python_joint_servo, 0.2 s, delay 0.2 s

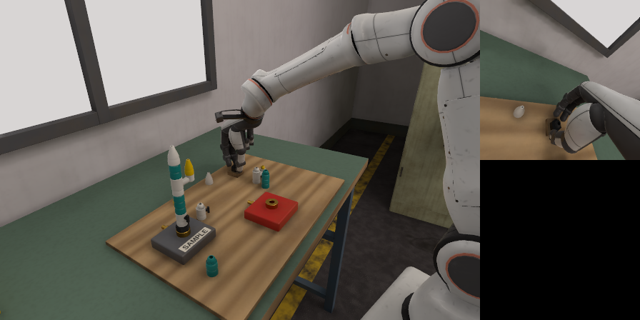R joints -2 13 103 -29 34 22, 701 0 870, 0 -1 -100, 97 -25 0, 31, tips 21 40 177, 34 93 178, 9 93 178, -14 57 94, -31 55 85. Torso joints 354. Camera 34 520 1290, 70 -57 -43, -64 -77 -2
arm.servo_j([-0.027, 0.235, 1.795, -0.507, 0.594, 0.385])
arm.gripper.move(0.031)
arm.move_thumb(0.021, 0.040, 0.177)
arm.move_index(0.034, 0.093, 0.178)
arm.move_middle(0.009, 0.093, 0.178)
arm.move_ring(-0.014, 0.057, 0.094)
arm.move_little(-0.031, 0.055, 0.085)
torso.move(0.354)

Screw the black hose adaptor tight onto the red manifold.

arm.servo_j([-0.027, 0.236, 1.804, -0.511, 0.582, 0.395])
arm.gripper.move(0.025)
arm.move_thumb(0.021, 0.045, 0.176)
arm.move_index(0.034, 0.090, 0.178)
arm.move_middle(0.009, 0.090, 0.178)
arm.move_ring(-0.014, 0.058, 0.094)
arm.move_little(-0.030, 0.056, 0.085)
